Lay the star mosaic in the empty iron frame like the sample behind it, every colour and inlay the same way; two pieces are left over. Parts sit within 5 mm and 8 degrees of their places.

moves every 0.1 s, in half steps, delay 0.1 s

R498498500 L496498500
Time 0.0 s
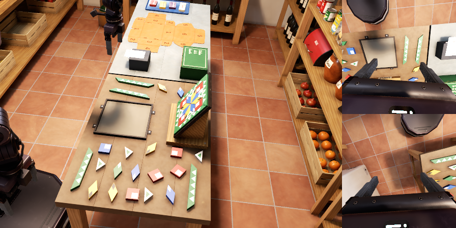C542 R405708383500600500526500596110e341611357 L449692570500600500526500596110e388591600

E490500
E465499
E433497
E408496
E400495
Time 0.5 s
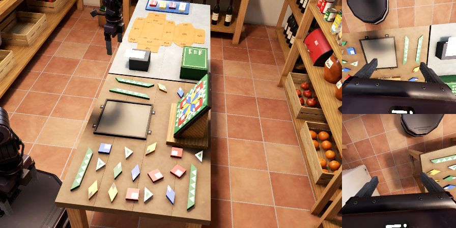C542 R405708383500600500526500596110e341610357 L449692570500600500526500596110e388591600

E414496
E445498
hold
hold
hold
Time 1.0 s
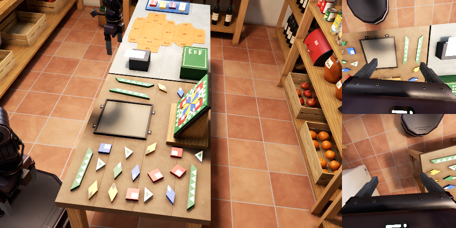C542 R405708383500600500526500596110e341610357 L449692570500600500526500596110e388591600

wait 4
L496498502
L495498504
L492500508
L489500509
L488500512497500499500e492502506
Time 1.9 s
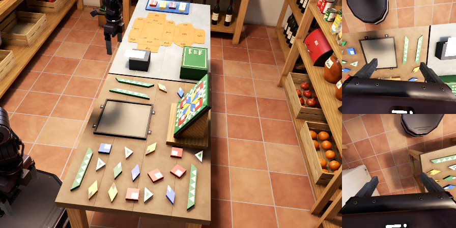C542 R405708383500600500526500596110e341610357 L448692571500600500526500596110e387592601

L486502513e488502507
L481504513496500500500e486504508
L480506513496500500500
L478508510496502500500
L474514505494502501500
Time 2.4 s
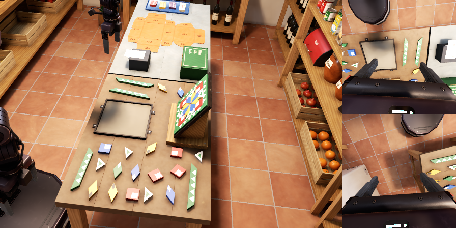C542 R405708383500600500526500596110e341611357 L445693574500600496527504596110e381595605

L472516501492504501500
L472518495492506501500
L469520485490508502500
R497500499 L469522474487510501500e485532511
L469524464487512501500e489548509
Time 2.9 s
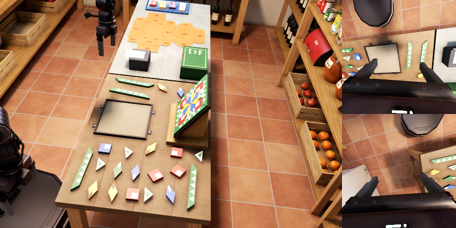C542 R405708383500600500526500596110e342610358 L438699572498599488532512594110e376603609

L471526454486516502500e493550510
L471526445485518500500e497556503
L475524432485522500500
L478520420484526498500
L478516416484528498500e516560491
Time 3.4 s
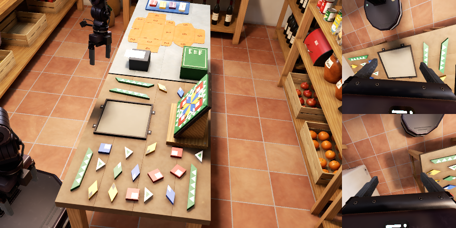C542 R405708383500600500526500596110e341611358 L432706557494596474548525584110e376616609

L480512410486532498500e526556484
L481506403485536496500e535546480
L481502403486538493500e540542476
L480496406488540492500e543538473
L478490409490542491500e549528467
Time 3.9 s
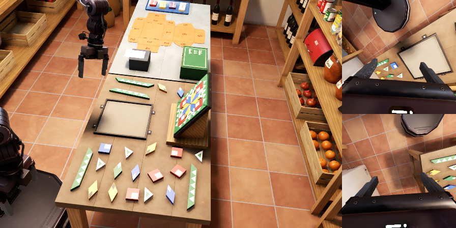C542 R405708383500600500526500596110e341611357 L427709531487593465573533560110e384628604

L479488413493542490500e554522463
L479486422495544489500e555516461
L480484430497546488500e556506458
L480484441501544487500e554496459
L482484449502542486500e553488457
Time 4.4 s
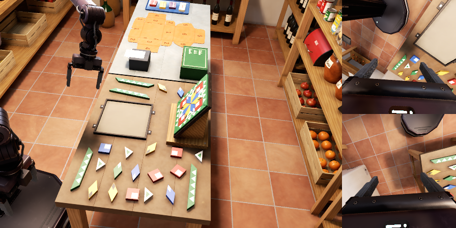C542 R405708382500600500526500596110e341610357 L422705509482593467594526522110e398630594

L482486460504542485500e549482459
L486486469506542484500e546476460
L490488478506540484500e541474460
L494488487509536485500e538470462
L495488493511532486500e534468463
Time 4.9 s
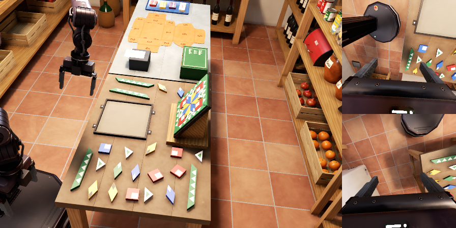C542 R405708382500600500526500596110e341611357 L419702500485597479598512485110e410623584

L499488498511530486500e531464462
L502490504511528486500e524464470
L505492507510526487500e520466471
L506492508510522489500e518470472
L505492511509518492500e513474479
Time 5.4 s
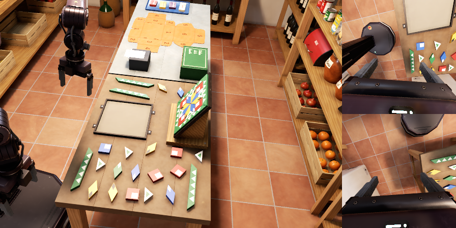C542 R405708382500600500526500596110e341610357 L420700500493599492591503460110e416614576

L505492511508514492500e509476485
L504494509508512492500e509480481
L503494507506508493500e507486486
L502496505503506497500e504488489
hold
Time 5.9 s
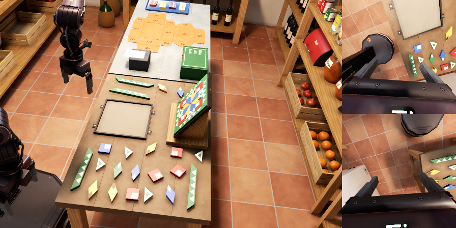C542 R405708382500600500526500596110e341610357 L421698502500600499586500449110e418609573

hold
hold
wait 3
L497498503
L496498506
hold
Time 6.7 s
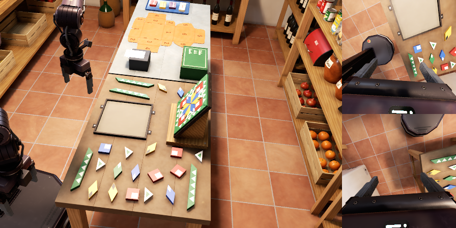C542 R405708382500600500526500596110e341610357 L421698502500600500586500449110e417608573

L496500502502500499500
L498500501
hold
B502503502
B507509505
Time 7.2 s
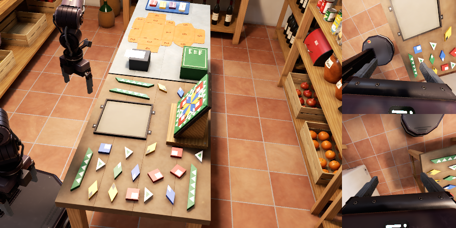C542 R405708382500600500526500597110e342610358 L421698503500600501586500449110e418608573

B514518509
B521527514
B527534519
B532540522
B535546524
